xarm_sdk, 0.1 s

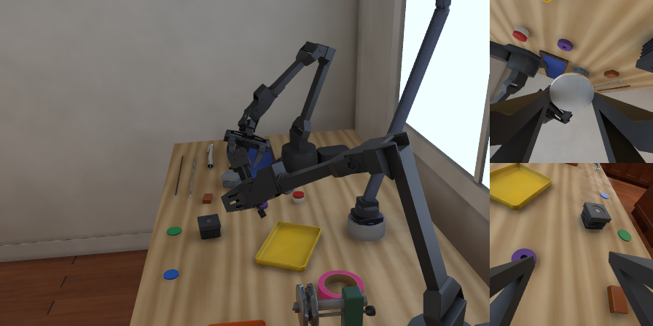R 291 -290 121, 31 77 -55, 93 -14 34, 66. L 305 -35 144, -11 -88 -46, 96 2 -27, 37. Camera 456 1008 689, -12 -91 -40, -99 16 -6
right.set_servo_cartesian([291.3, -289.9, 121.5, 148.6, -49.6, 106.5])
right.set_gripper_position(850)
left.set_servo_cartesian([305.0, -35.1, 143.9, -149.3, 57.8, 118.0])
left.set_gripper_position(478)

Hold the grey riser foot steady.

right.set_servo_cartesian([292.6, -321.5, 110.1, 156.6, -49.2, 94.9])
right.set_gripper_position(846)
left.set_servo_cartesian([306.9, -36.8, 142.8, -158.2, 52.2, 109.3])
left.set_gripper_position(451)
